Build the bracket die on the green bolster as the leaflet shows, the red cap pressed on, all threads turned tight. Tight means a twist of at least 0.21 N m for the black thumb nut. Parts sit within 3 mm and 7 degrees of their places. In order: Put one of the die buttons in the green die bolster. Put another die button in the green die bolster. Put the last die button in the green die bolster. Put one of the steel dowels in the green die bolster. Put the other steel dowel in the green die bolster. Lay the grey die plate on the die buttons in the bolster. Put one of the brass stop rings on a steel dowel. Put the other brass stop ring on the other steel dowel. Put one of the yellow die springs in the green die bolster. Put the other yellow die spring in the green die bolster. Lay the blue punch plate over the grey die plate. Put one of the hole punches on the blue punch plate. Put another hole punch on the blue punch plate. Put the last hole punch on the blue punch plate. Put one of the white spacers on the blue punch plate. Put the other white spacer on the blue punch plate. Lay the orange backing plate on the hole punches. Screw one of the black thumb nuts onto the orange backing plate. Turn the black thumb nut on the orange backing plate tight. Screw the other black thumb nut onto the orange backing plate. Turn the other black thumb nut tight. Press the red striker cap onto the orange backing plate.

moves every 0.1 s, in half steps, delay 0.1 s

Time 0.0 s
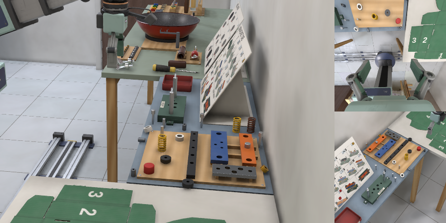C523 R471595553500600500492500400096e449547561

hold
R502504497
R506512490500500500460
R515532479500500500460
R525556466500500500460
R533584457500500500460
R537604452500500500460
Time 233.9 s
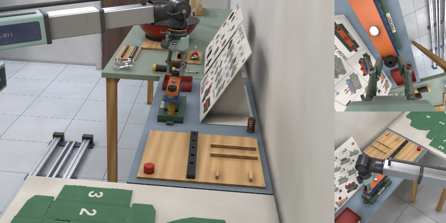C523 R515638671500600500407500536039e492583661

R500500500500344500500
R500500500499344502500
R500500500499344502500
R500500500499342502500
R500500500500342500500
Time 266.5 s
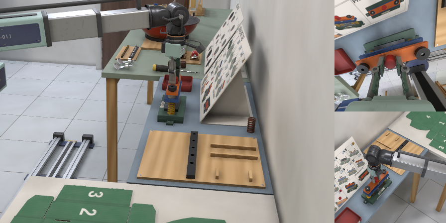C523 R513638651500600500465500406028e489583644

hold
R500496500500500500510
R500496500500500500509
hold
hold
hold
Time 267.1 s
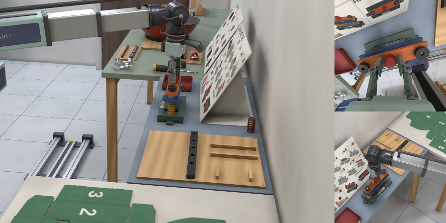C523 R513638651500600500465500406037e489583644

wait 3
R500490500
R498476499500500500540
R494450499500500500540
R486428496500500500540
R471406494500500500540
R457394490
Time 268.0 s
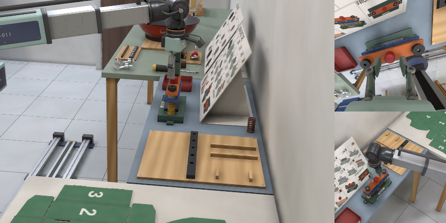C523 R512632651500600500465500406059e488578644

R452394487
R452402487
R462422489
R474446493
R486470496
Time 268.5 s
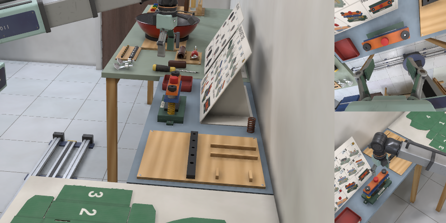C523 R504612649501600500465500406080e481561641

R494486499
hold
hold
hold
hold
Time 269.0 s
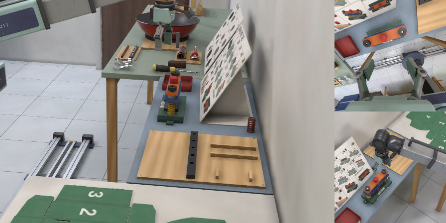C523 R502608648500600500465500406080e479558641

hold
hold
hold
hold
hold
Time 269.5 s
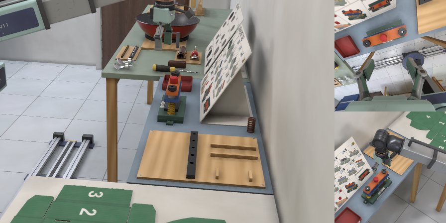C523 R502608648500600500465500406080e479558641

done
